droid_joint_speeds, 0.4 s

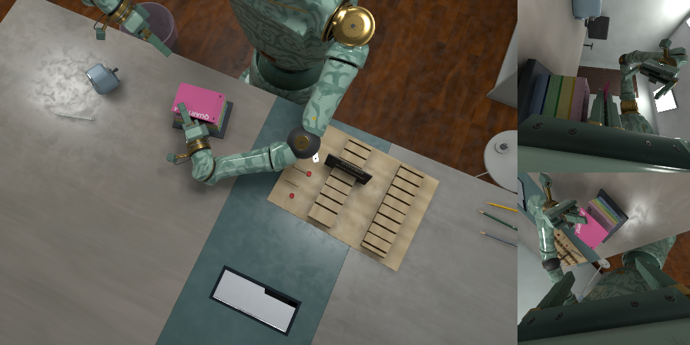R joints 86 65 -48 122 -89 103 -138, 415 -189 985, -12 62 -77, -28 -77 -57, 110. L joints 82 14 -87 61 -38 87 -48, 498 -79 858, -51 -86 4, -8 9 99, 3. Torso joints 183. Base. Camera 765 429 1991, -20 -17 -96, -59 81 -2

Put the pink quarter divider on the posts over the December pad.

[0.00, 0.00, 0.00, 0.00, 0.00, 0.00, 0.00, 0.00, 0.00, 0.00, 0.00, 0.00, 0.00, 0.00, 0.00, 1.00, 0.000, 0.000, 0.000, 0.000]
